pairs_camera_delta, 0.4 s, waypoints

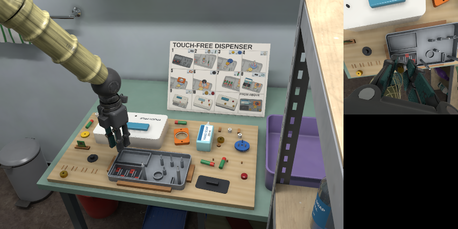R -174 90 1101, 7 80 60, 78 34 -53, 25. Base. Camera 866, -8 -80 -59

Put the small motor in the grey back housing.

position x=+104 y=+28 z=-23 rotation rx=+0.7 ry=+12.6 rz=+9.0 grip=-11 | base forward=+0 left=+0 turn_left=+0.0
